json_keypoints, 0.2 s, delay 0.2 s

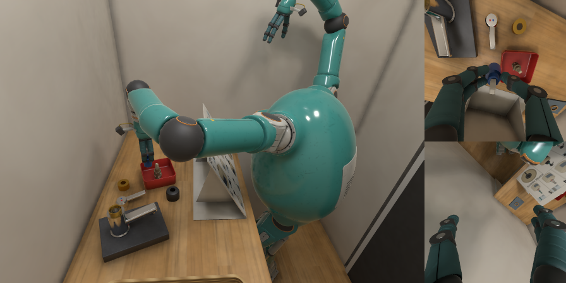R 249 -187 536, 20 0 -98, 0 100 0, 126, tips 0 -75 146, 12 74 147, -12 74 147. L 358 443 193, 0 0 -100, 88 -48 0, 20, tips 0 18 145, 12 -18 146, -12 -21 147. Base. Camera -230 832 703, 51 -66 -55, -77 -64 5
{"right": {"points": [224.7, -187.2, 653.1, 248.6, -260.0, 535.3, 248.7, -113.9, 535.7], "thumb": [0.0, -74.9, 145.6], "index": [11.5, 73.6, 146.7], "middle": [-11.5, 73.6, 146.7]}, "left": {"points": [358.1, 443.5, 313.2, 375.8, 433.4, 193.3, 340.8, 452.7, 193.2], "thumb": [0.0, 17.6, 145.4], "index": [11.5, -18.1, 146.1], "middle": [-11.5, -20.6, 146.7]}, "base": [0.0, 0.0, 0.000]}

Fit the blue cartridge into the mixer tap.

{"right": {"points": [225.0, -187.0, 653.3, 248.9, -259.9, 535.7, 249.0, -113.8, 535.9]}, "left": {"points": [319.9, 534.0, 328.1, 331.8, 528.6, 208.2, 309.6, 540.0, 208.0], "thumb": [0.0, 6.7, 141.4], "index": [11.5, -10.6, 143.4], "middle": [-11.5, -10.9, 143.7]}, "base": [-0.1, 0.1, 0.000]}
